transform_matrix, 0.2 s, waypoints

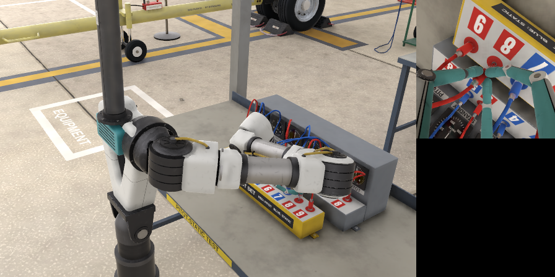R 553 -128 112, 46 -30 -84, 7 95 -30, 7, tips 0 -11 199, 5 3 197, -9 8 199. Base. Camera -402 -994 1020, 49 72 -49, 83 -56 1
matrix: -0.885 0.071 0.461 0.553 -0.077 0.952 -0.296 -0.128 -0.460 -0.297 -0.837 0.112; gripper: 0.007; thumb: 0.000 -0.011 0.199; index: 0.005 0.003 0.197; middle: -0.009 0.008 0.199
base: 0.000 0.000 0.000

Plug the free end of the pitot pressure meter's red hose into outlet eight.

matrix: -0.922 0.057 0.382 0.559 -0.038 0.971 -0.235 -0.129 -0.385 -0.231 -0.894 0.114; gripper: 0.021; thumb: 0.000 -0.017 0.200; index: 0.014 0.009 0.200; middle: -0.015 0.008 0.200
